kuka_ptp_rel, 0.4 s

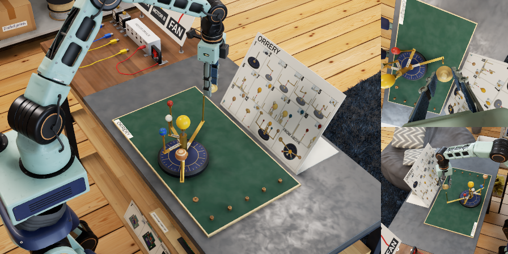R joints -23 43 -29 80 22 63 46, 607 44 196, 0 0 -100, 83 56 0, 43. Torso joints 409. Base. Camera -186 -1033 1242, 41 61 -68, 84 -55 1

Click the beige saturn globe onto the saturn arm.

PTP_REL {A1 -1.73, A2 0.25, A3 -0.10, A4 0.18, A5 -0.52, A6 0.55, A7 1.83}
GRIP(33.0)
